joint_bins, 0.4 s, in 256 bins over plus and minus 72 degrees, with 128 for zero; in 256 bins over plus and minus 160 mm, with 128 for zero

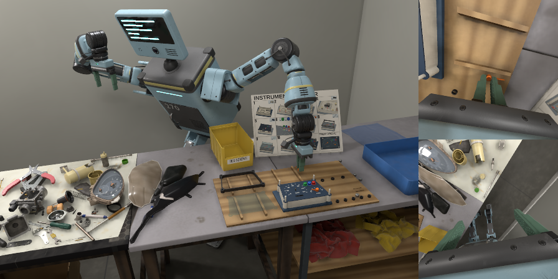R joints 149 40 -71 108 -57 115 -100, 393 -179 376, 0 0 -100, 0 -100 0, 110. L joints 58 133 -89 111 -52 33 -87, 112 660 39, 0 0 -100, -71 -71 0, 11. Torso joints 327. Base. Camera 1243 1065 792, -70 -55 -46, -59 81 -7

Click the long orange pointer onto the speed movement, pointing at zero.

128 128 128 128 128 128 128 255 120 134 140 127 140 136 150 1 128 128 128 128
